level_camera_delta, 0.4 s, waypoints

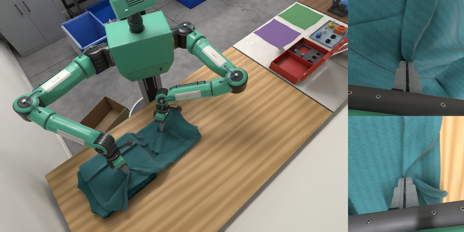R -302 998 289, 27 91 -32, 58 -42 -70, 1. L -140 1047 547, -12 91 -40, -25 -42 -87, 2. Base. Camera 1900, -6 86 51, 100 7 0

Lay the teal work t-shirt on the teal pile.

R496492504501500501515 L502491508500501500514 B500500500
